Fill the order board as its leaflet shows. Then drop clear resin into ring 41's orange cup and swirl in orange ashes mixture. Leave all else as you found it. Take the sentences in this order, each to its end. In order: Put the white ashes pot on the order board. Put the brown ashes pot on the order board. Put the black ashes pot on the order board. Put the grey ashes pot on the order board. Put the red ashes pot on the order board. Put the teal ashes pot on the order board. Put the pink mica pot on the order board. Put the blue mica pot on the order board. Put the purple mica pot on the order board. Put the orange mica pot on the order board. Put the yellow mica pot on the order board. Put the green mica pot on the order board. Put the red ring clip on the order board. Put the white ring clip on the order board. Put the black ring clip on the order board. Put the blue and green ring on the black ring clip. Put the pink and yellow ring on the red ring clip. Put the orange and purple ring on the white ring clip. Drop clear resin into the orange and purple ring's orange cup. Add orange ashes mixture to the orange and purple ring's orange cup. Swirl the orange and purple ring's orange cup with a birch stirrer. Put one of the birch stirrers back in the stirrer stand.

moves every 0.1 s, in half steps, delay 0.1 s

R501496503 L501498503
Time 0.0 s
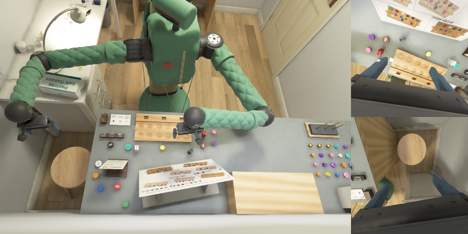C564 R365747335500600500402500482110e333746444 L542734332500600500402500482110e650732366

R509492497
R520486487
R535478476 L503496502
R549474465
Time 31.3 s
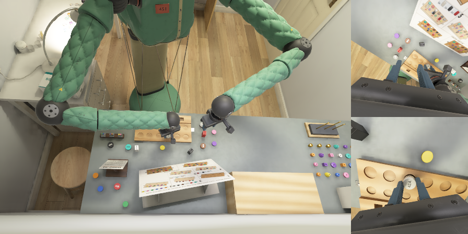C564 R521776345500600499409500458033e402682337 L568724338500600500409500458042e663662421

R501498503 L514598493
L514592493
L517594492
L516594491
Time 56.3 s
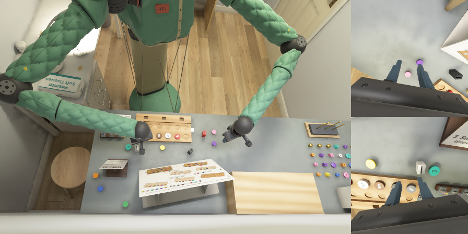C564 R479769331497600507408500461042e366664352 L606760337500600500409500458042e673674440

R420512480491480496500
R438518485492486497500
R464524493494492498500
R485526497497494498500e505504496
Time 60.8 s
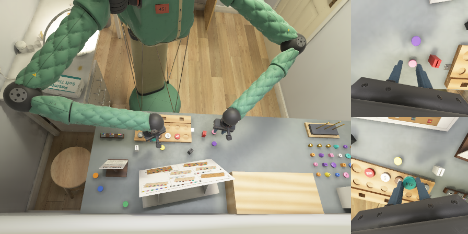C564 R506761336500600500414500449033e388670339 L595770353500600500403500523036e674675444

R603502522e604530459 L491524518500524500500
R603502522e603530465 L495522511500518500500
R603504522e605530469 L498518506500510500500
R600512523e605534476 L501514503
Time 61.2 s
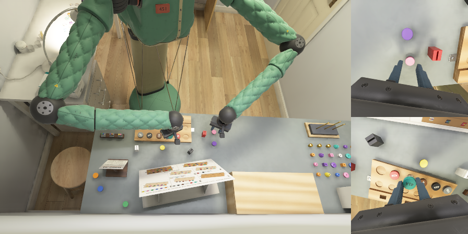C564 R531763341500600500414500449033e410675332 L594776356500600500408500539036e674676443

R594522521e600536483 L499510502
R573536517e585536491
R547544512
R523540508 L498496503500502500500
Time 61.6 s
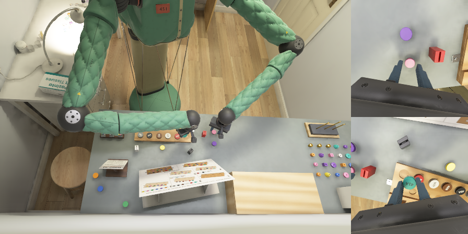C564 R547769345499600500414499449033e427683330 L594777356500600500408500539036e673677443

R507532504
R499520502
R497510501
hold
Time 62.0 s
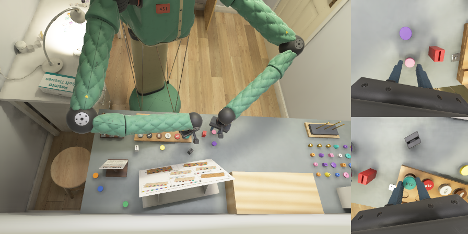C564 R549776345500600500414500449033e429686331 L594777356500600500408500540036e673677443

R499498502
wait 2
L499496502
hold
R497498501
R494498501
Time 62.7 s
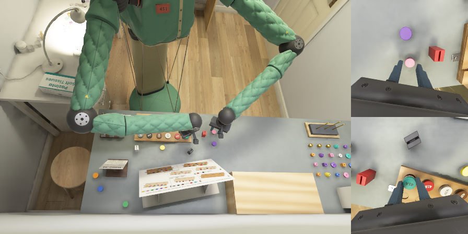C564 R549776345500600500414500449033e429686331 L594777356500600500408500540036e673677443

hold
hold
hold
R502500501
R502504501
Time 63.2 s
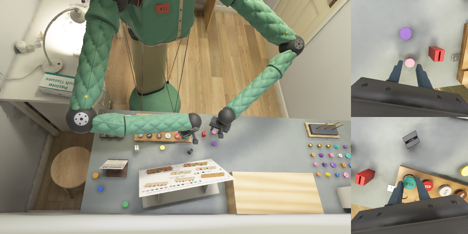C564 R549777345500600500414500449033e428686331 L594777356500600500408500540036e673677443

R501510503
R499514504
R498510503
hold
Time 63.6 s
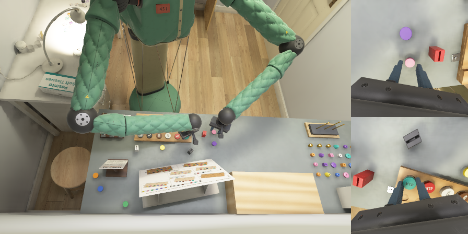C564 R549779346500600500414500449033e429687331 L594777356500600500408500540036e673677443

hold
R499498502498500499514
R499498502498500499509
hold
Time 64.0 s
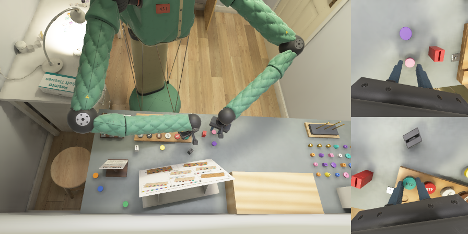C564 R549779346500600499414500449044e429688331 L594777356500600500408500540036e673677443

hold
hold
hold
R499494502 L499500502
R499480502 L497508501
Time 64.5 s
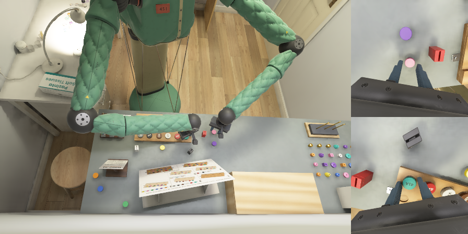C564 R549779346500600499414500449042e429687331 L594777356500600500408500540036e673677443

R499466502e507484493 L496516499
R499464502 L496518499
R500468500 L499516502
R500476500 L499510502
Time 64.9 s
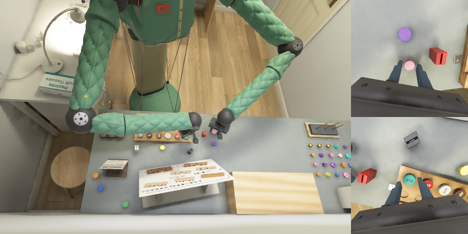C564 R549773345500600499414500449042e428684330 L593781356500600500408500540036e672679443

R499486502 L499502502
R498494503
hold
hold
